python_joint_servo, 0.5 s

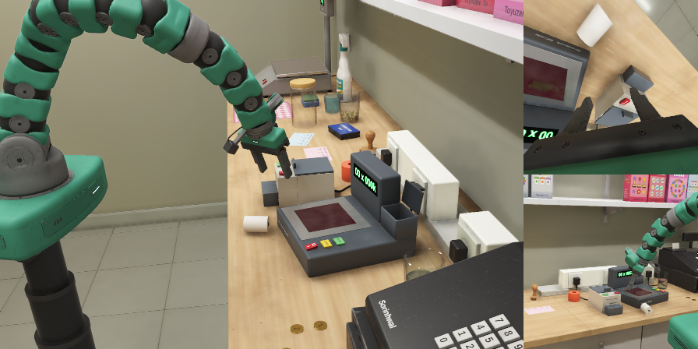R joints -29 11 25 25 -41 12 -37, 575 173 127, 17 31 -94, -89 45 -1, 67. Torso joints 441. Camera 846 -989 628, -23 89 -39, 97 22 -7
arm.servo_j([-0.498, 0.185, 0.443, 0.432, -0.716, 0.203, -0.638])
arm.gripper.move(0.067)
torso.move(0.441)

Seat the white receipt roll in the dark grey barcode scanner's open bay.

arm.servo_j([-0.504, 0.174, 0.581, 0.401, -0.813, 0.282, -1.126])
